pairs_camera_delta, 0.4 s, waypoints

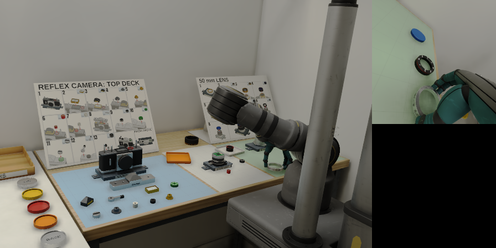R 322 148 1271, -7 96 28, 100 6 3, 53, tips 13 7 104, 18 72 105, 3 72 105. Base. Camera 499, 6 -96 -28

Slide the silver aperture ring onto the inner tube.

position x=+3 y=-83 z=+30 rotation rx=+1.5 ry=-22.9 rz=-6.7 grip=-15 thumb thumb_x=+1 thumb_y=+17 thumb_z=-2 index index_x=-1 index_y=-12 index_z=-1 middle middle_x=+0 middle_y=-6 middle_z=-1 | base forward=+0 left=+0 turn_left=+0.0
